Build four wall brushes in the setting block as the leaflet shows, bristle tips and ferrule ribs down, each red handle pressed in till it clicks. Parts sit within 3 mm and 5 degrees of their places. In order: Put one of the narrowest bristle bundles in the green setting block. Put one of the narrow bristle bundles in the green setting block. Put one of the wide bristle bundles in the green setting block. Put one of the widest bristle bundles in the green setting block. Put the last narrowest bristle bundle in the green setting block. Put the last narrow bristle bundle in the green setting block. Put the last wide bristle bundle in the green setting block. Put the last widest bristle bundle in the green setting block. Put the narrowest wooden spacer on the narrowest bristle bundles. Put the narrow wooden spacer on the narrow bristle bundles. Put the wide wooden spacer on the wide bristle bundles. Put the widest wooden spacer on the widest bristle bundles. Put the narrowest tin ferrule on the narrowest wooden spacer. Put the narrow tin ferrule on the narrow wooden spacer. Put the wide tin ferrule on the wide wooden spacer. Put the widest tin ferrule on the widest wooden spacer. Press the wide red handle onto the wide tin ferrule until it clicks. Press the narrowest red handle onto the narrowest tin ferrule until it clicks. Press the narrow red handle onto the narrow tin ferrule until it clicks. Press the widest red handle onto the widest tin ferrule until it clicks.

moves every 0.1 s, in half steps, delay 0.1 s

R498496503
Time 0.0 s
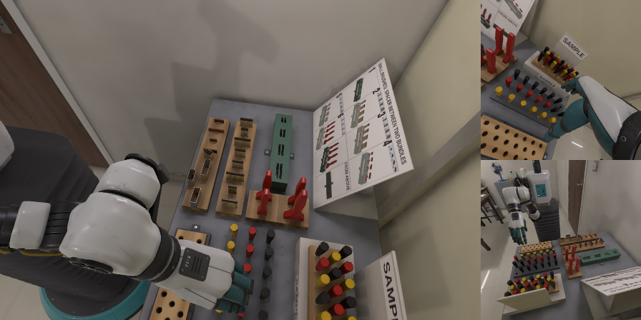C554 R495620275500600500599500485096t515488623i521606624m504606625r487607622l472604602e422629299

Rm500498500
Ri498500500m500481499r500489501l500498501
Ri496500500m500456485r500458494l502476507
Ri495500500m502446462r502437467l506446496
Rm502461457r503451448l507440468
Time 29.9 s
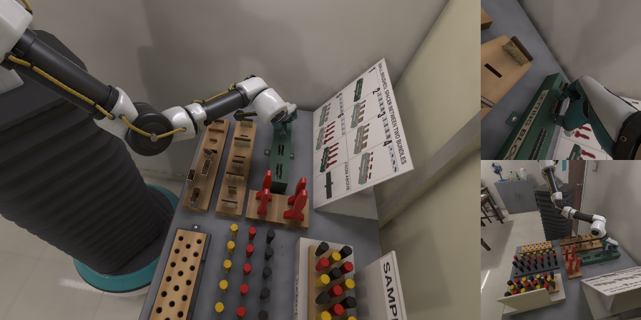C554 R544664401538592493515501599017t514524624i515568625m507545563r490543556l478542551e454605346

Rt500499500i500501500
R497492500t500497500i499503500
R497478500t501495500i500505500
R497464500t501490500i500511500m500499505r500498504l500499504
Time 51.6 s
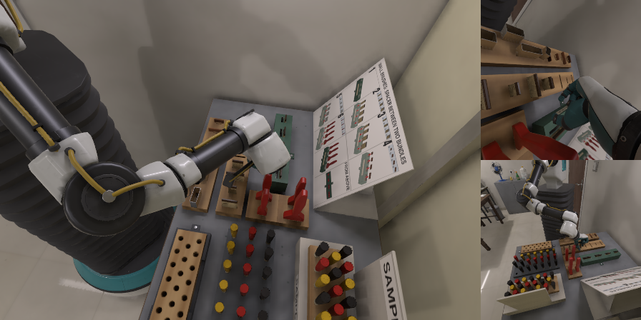C554 R518657360529595515445504583018t515524625i515570626m506543575r490540566l478539560e457583292

R455498470498454506500
R459498468498454506500
R465498467496454505500
R470498467498456503500
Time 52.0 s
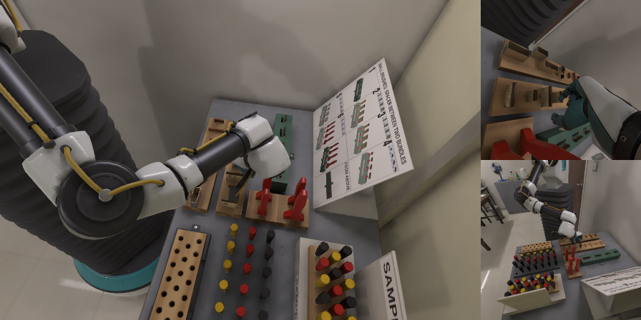C554 R509657354521595521423503564018t515524625i515570625m506543575r490540566l478539560e458580291

R473500469498456503500
R476500472496454505500
R480500477496456505500
R486500482496460505500
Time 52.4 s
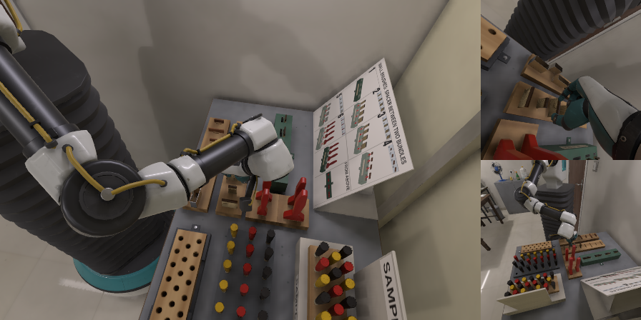C554 R504657348513596525408502538018t515524625i515570625m506543575r490540566l478539560e458581292

R493502489498466503500
R495518496499478502500
R497534500
R497536500
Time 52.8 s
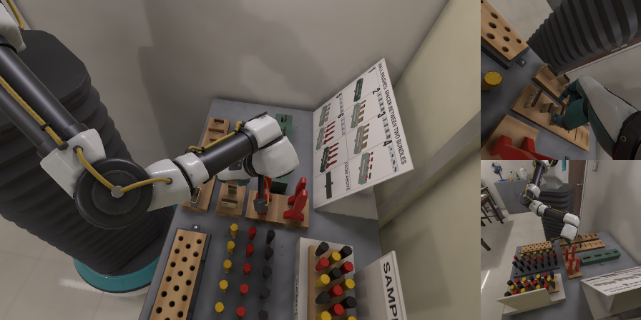C554 R502659345505596526401500516018t515524625i515570625m506543575r490540566l478539560e458586298

R499526502
R499512502
hold
hold
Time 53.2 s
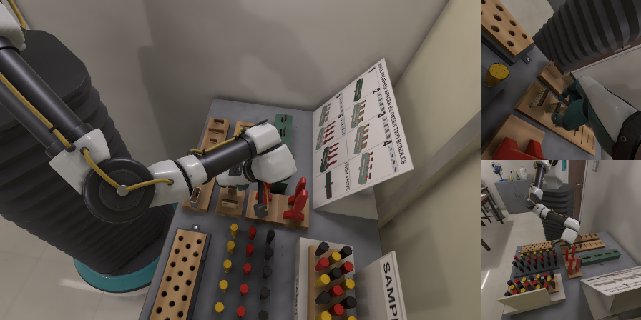C554 R501665345504596526401500515018t515524625i515570625m506543575r490540566l478539560e457591302

hold
Rt500506500i500495500
hold
R499496502t500506500i500495500
Rt500505500i500494500
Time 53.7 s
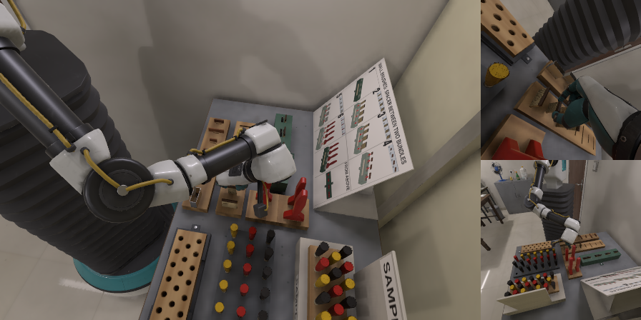C554 R501665345504596526401500516012t515528625i515567626m506543575r490540566l478539560e457591302

Rt500505499i500494499m500500499r500500499
Rt501512496i502487496m500500497r500500497l501500498
Rt502520493i504480493
Rt502521492i504480492m500500497r500500497l501500497
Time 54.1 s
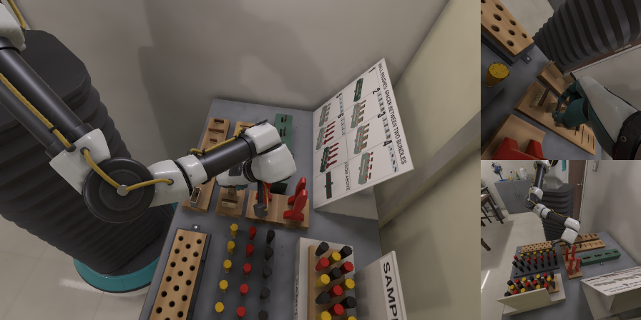C554 R502665345504596526401500516010t515529625i515564626m506544573r490540564l479539559e457591302

Rt502523492i503479492m500500497r500500497
Rm500500497r500500497l501500497
Rt502522493m500500497r500500497
Rm500500497r500500497l500500498
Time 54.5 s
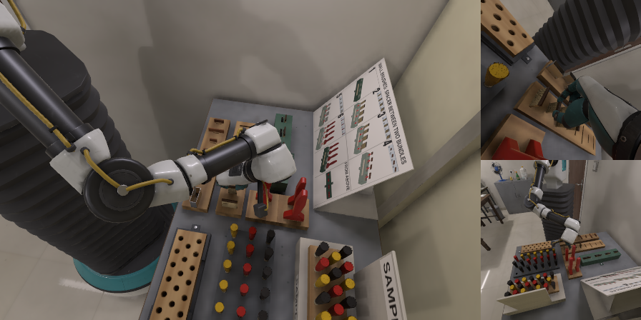C554 R502665345504596526401500516009t515530624i517564625m506544569r490540561l479539555e457591302

R500480500m500500497r500501497l500500498
R500450500
R502428507500506500500m500500497r500501498l500501498
R508424519500518500500
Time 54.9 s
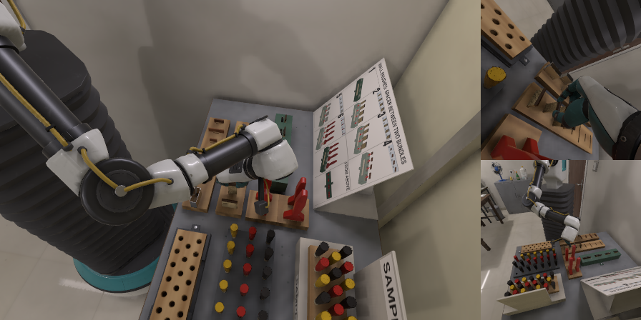C554 R502659345505596526401501516009t515530624i517564625m506544566r490541558l479539553e458588300

R514434534500532500500
R522446547500540500500t503522492m500501499r499501499l500501499
R529456560502544501500
R537466569502544501500
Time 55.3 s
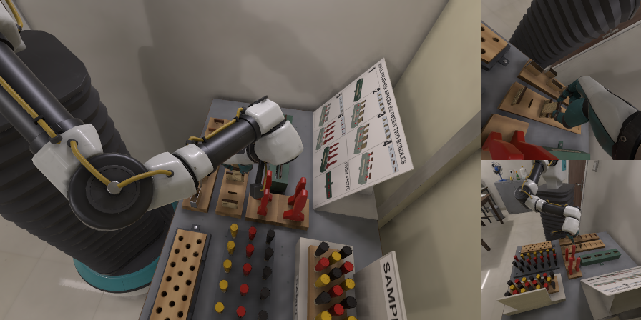C554 R505648352510597524407501536009t515530624i517564625m506544563r490542556l478541551e461578293

R543476579500544500500
R547486587500546500500
R547492592500546500500
R552496596501546498500
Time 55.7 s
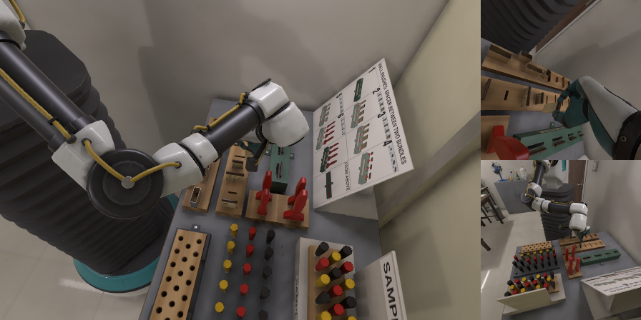C554 R514644366516597520421500562009t515530624i517564625m506545563r490542556l478541551e463583300

R554496600500544497500
R554496600500544497500
R554496600500546497500
R554498597501546498500
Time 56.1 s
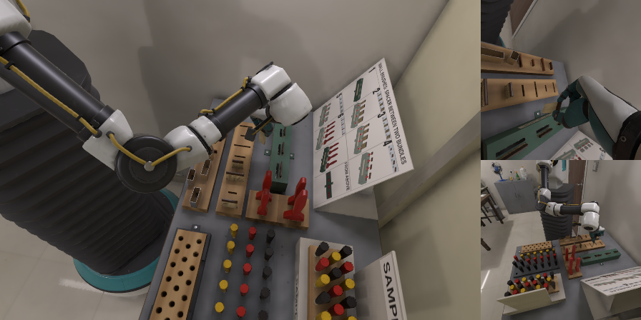C554 R525644385521597515442500582009t515530624i517564625m506545563r490542556l478541551e463594317

R550498595501546498500t504522493r500501499l500501500
R548498591498544499500
R545498583498544499500
R541500578500546497500
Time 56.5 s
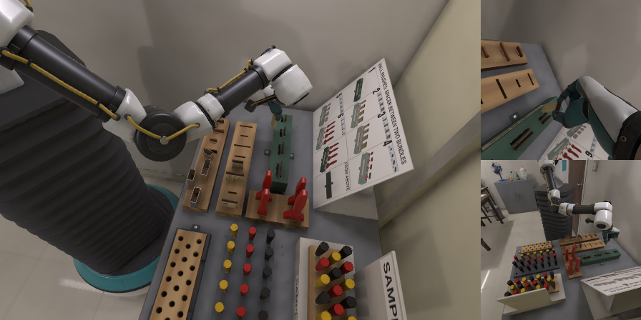C554 R535644402524597508469500595009t517530624i517564625m506545563r490543556l478542551e464598337

R535502565500546497500
R531500557500546497500
R522500543498544496500
R515500529498540496500
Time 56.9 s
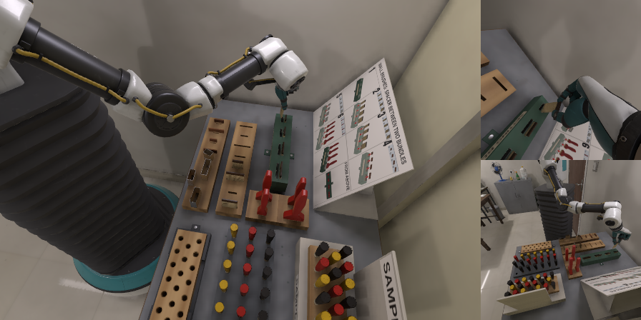C554 R543645415525597501499500600009t517530624i517564625m506545563r490543556l478542551e463597353

R506500515500530497500
R502498504
R497498500
hold
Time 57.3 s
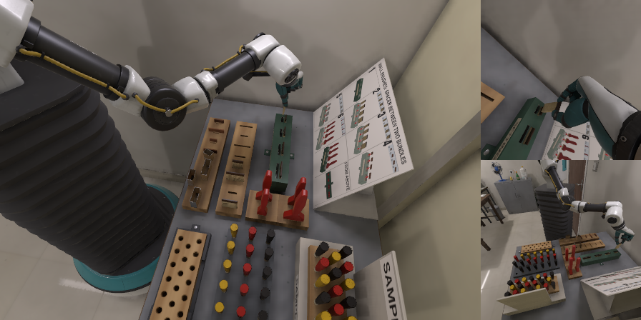C554 R544645418526597496515500599009t517530624i517564625m506545563r490543556l478542551e460598358

hold
R497508498498500496500
R497520498501500493500
R495534496499500494500
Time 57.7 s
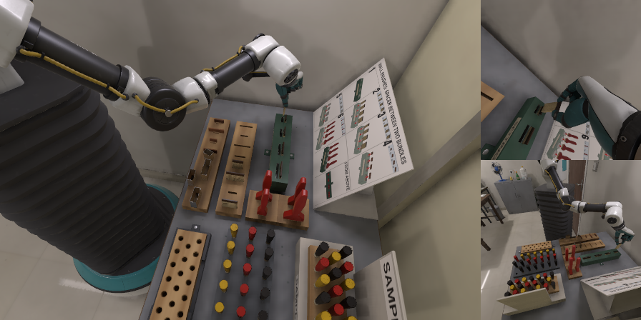C554 R544646417527596496515500599009t517530624i517564625m506545563r490543556l478542551e460598358

R497536498
R496530499
R497520500
hold
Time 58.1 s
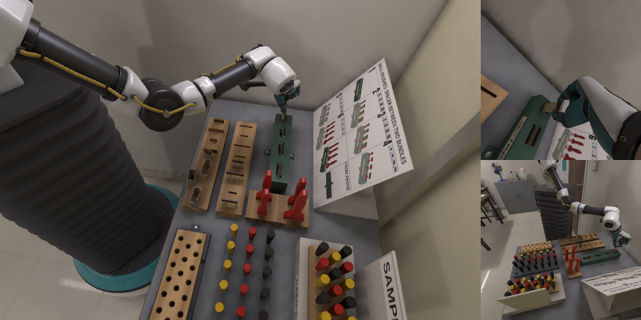C554 R544653417529596496515500599009t517530624i517564625m506545563r490543556l478542551e459599359

R497500500
hold
hold
R497528500
R497558500
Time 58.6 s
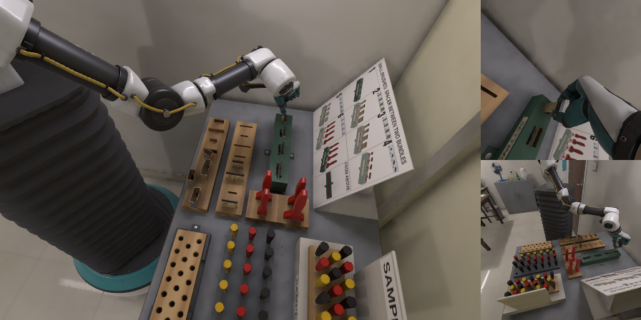C554 R544654417529596496515500599009t517530624i517564625m506545563r490543556l478542551e459599359

R496560499
R498534499
Rt501522492
R497500500
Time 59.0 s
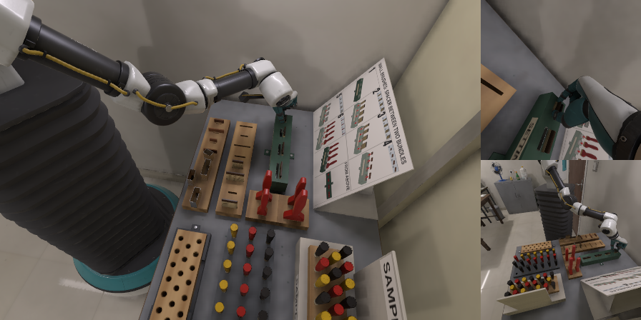C554 R544664417529596496515500599009t517530624i517564625m506545563r490543556l478542551e459598362

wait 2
Rt501517495i501484495
R497498500t500506499i500494499
R497496500t500499500i500501500
R498492499t500497500i501503500
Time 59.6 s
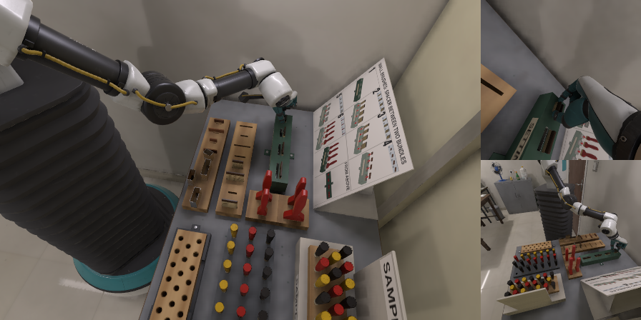C554 R544664417529596496515500599011t516529625i516565626m506545563r490543556l478542551e460597362

R498478499t501496500i501505500
R497464498501498498500t500489500i500511500m500499505r500499504l501498503
R489462491501488498500t499491500i499508500m500498507r500499503l500499503
R482474481501474498500m500499507r500498506l500499504
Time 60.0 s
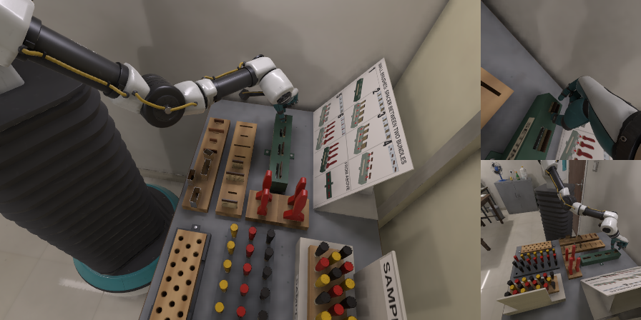C554 R544660417529596496514499599023t516521625i516573626m506544566r490542558l478541553e459598361

R475482470501464498500t499499500m500500506r500499504
R471486462501458498500
R463490453501456498500r500500502l501498503
R459492448501454498500m500500501r500500502
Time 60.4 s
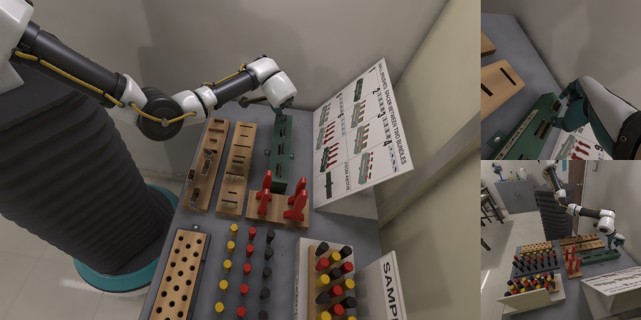C554 R540657412531595504491499600026t515518625i515575626m506543573r490541562l478540556e459600353

R454494442501454498500r500500502l501499503
R451494439501454498500r500500502
R449496435503454500500r500500502
R446496433503454500500
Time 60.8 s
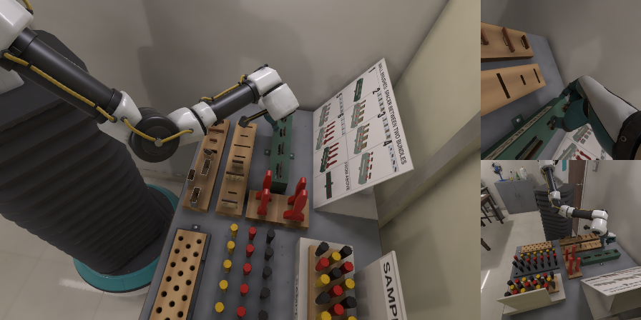C554 R532657401530595513462499593026t515518625i515575626m506543574r490540565l479539559e459601339

R446498430501454498500
R446498430501454498500
R449498432501454498500
R449498432501454498500
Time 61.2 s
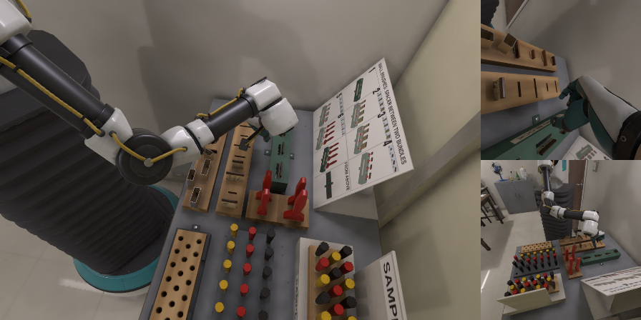C554 R521657389526594523436499577026t515518625i515576626m506543574r490540566l479539560e458600325

R451498436501456498500
R454498439501456498500
R459500445503456500500
R461502449501454498500
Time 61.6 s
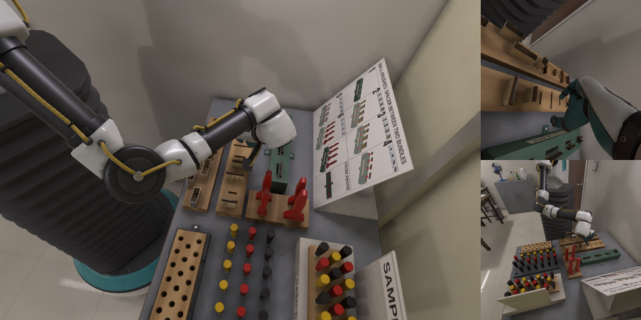C554 R512657377519593530417499555026t515518625i515576626m506543574r490540566l479539560e458596314

R468502457501454498500
R471500465501454498500
R481500475500458500500
R488502486500466500500
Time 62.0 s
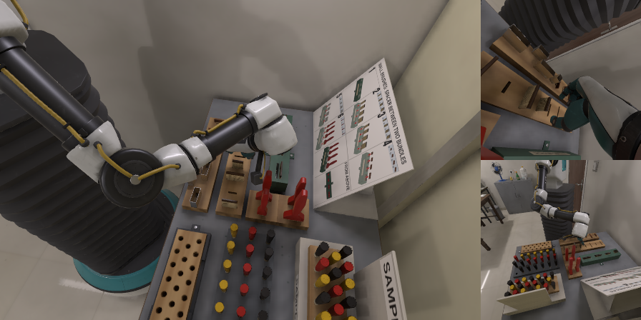C554 R506657369510593536404500528026t515518625i515576626m506543574r490540566l479539560e458595310

R494518495500478500500
R497534500
R496536502
R499526502
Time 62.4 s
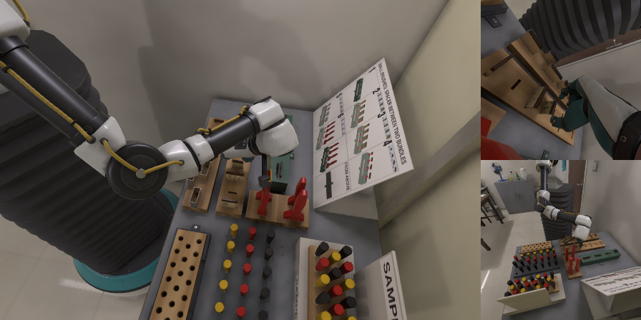C554 R505662368505592538401500515026t515518625i515576626m506543574r490540566l479539560e458597316

R498512499498500499500
hold
hold
hold
R499496502t500506500i500495500
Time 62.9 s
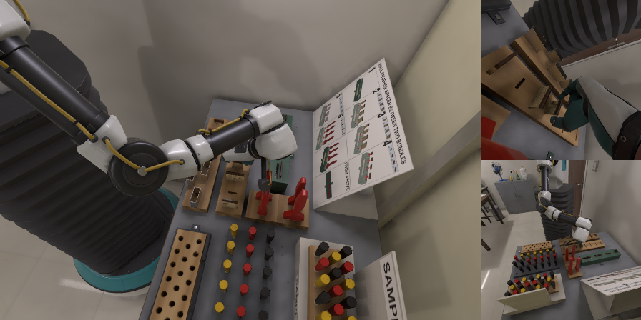C554 R505665368506593537401500515026t515518625i515576626m506543574r490540566l479539560e458598318

hold
Rt500506500i500494500
Rt500505500i500494500
Rt500504499i500495499
Rt501512497i501488497m500500498r500500498l500501498
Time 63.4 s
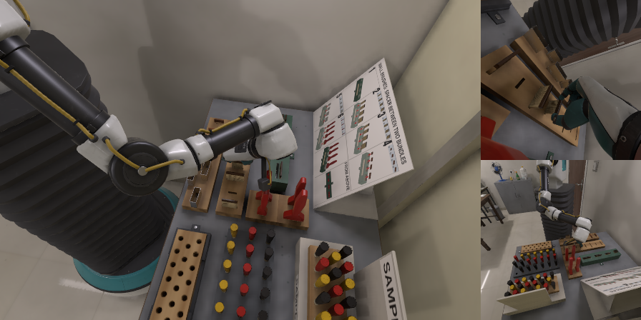C554 R505665368506593537401500515018t515524625i515571626m506543574r490540566l479539560e458598318

R499496502t502520494i503481494m500500497r500500497l501500497
Rt502522494i503480494m500500497r500500497l501500497
Rt502523493i503478493m500500497r500500497l501501497
Rm500500497r500500497l501501498
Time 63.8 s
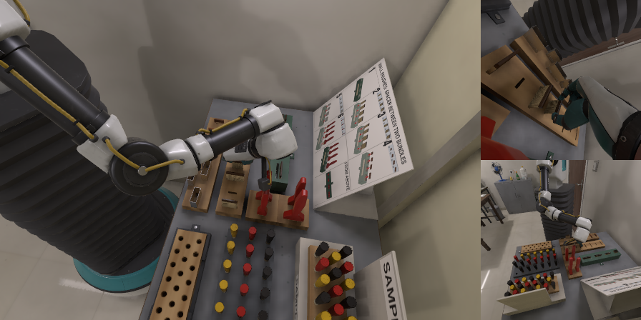C554 R505665368506593537401500515016t515525624i516569625m506543571r490540563l479539557e458598318

Rm500500497r500500497l500500498
Rm500500497r500500497l500500498
R497492500
R497466500m500500497r500501497l500501498
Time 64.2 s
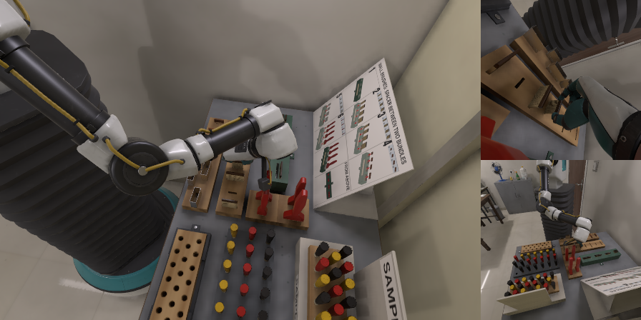C554 R505665368506593537401500515016t515525624i516569625m507543567r490540560l479540554e458598318

R499438502500502500500
R504424505500512500500
R509432512500524500500m500501498r500501499l500501499
R515444519500536500500
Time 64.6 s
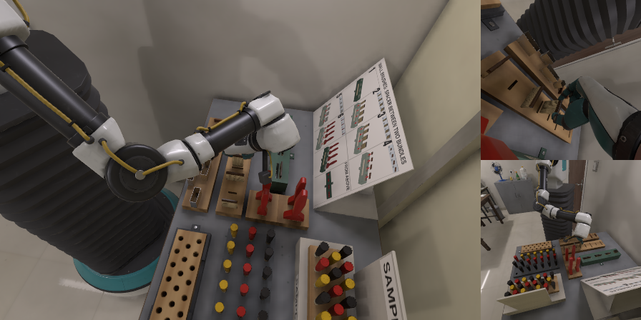C554 R506656368507593537402500518016t515525624i516569625m507543564r490541557l478541552e459595313

R522452527500542500500
R527464531502546501500m500501500r499501499
R533472536503546500500
R538482539501546498500
